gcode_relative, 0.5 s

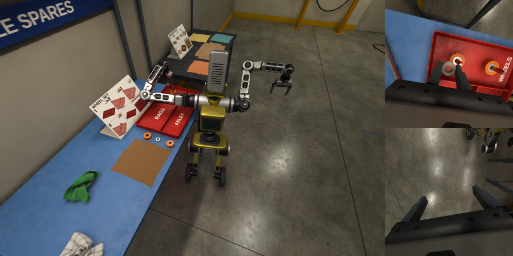R 246 -512 141, 0 0 -100, 0 100 0, 110. L 286 411 127, 24 -5 -97, -23 -97 0, 31. Base. Camera -1015 13 1005, 67 9 -74, 14 -99 0

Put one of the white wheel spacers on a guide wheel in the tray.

T2 G91 G1 X0.2 Y-31.9 Z-15.0 A0.0 B0.0 C0.0 S24.8
